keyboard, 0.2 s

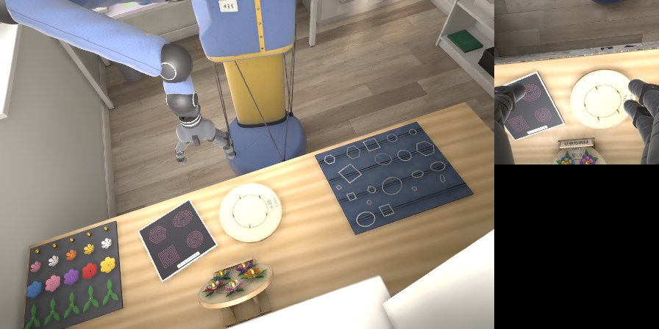R -241 838 568, 0 100 1, 99 0 13, 135, tips 0 -80 177, 15 78 178, -15 78 178. Base. Camera 1848, -11 84 53, 99 13 0

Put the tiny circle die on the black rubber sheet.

> f1 x15 thumb 0 4 1 index 0 -9 1 middle 0 -9 1
